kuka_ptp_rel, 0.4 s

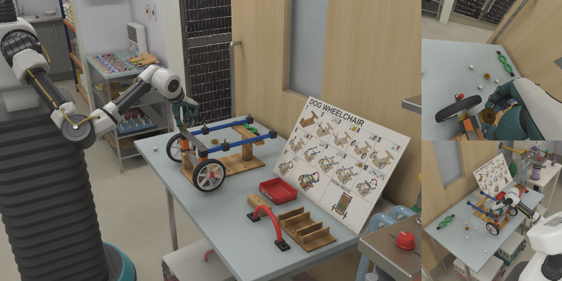R joints 18 43 106 62 -85 -22, 480 -359 173, -1 -1 -100, 80 60 -1, 21, tips 14 29 124, 23 66 125, 6 65 124, -10 40 62, -21 39 56. Torso joints 436. Base. Camera 0 -1629 734, 38 82 -42, 90 -44 -5

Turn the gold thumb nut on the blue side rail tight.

PTP_REL {A1 -1.14, A2 -16.12, A3 6.25, A4 -40.71, A5 -8.66, A6 35.29}
GRIP(6.5)
SET_thumb({thumb_x 0.5, thumb_y 1.4, thumb_z 0.4})
SET_ring({ring_x 0.1, ring_y -0.1, ring_z -2.4})
SET_little({little_x -0.5, little_y 0.0, little_z -1.5})
